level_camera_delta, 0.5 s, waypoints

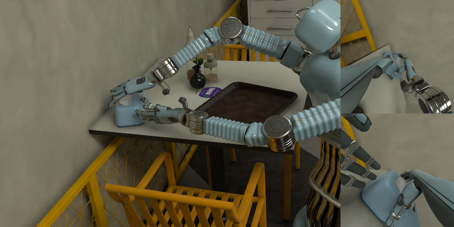R -265 807 1646, -11 94 33, -99 -9 -5, 108, tips 16 15 123, 27 178 116, 6 181 123, -14 179 114, -37 171 86. L -119 740 1546, 10 -37 92, 88 -40 -25, 54, tips 57 -140 61, 29 -204 87, 5 -218 92, -20 -206 88, -44 -175 77. Camera 871, -6 47 88, 99 12 0

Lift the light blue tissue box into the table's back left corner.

R501473500500500504500t500503502i501500500m500500500r500500500l500500500 L491493479499497502500t500499500i500500500m500500500r500500500
